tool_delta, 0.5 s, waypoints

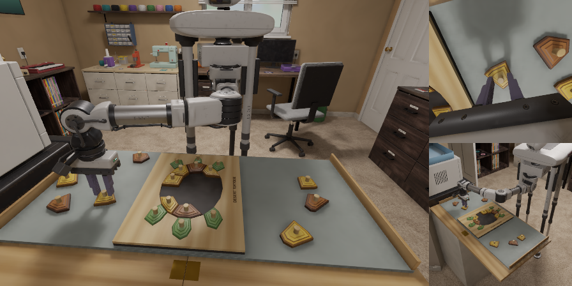R -311 407 455, 0 100 0, -100 0 4, 29. Base. Camera 449, 0 48 88, 100 -1 0

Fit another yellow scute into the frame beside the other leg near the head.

R500500502500500500471 B500500500
